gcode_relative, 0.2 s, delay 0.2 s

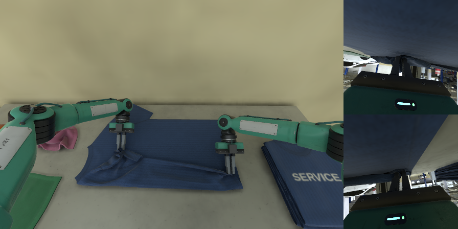R 422 -256 823, -82 0 -58, 0 -100 0, 8. L 536 246 824, -82 1 -57, -1 -100 0, 9. Base. Head 0 46. Camera 137 0 1470, 69 0 -72, 0 -100 0

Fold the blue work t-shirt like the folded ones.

T1 G91 G1 X1.7 Y-4.3 Z0.6 A0.0 B0.0 C0.0 S33.0
T2 G91 G1 X4.0 Y1.5 Z0.2 A-0.1 B0.1 C0.0 S32.9
